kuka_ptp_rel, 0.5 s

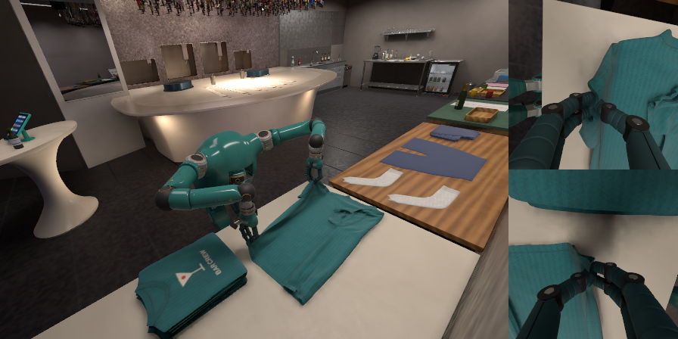R joints 107 74 -68 105 97 -92 -129, 514 -229 71, -1 0 -100, -100 -8 1, 0, tips 0 -7 146, 12 5 147, -12 5 147. L joints 111 87 -68 118 -76 93 64, 451 265 110, -1 1 -100, 99 12 0, 0, tips 0 8 146, 12 -6 147, -12 -6 147. Torso joints 360. Base. Camera 1101 -626 788, -70 53 -48, 63 77 -6

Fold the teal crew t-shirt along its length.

R: PTP_REL {A1 1.35, A2 -4.62, A3 -0.13, A4 -9.96, A5 0.19, A6 -2.84, A7 -5.61}
L: PTP_REL {A1 1.26, A2 -7.05, A3 -0.13, A4 -14.21, A5 -1.44, A6 4.20, A7 -6.91}
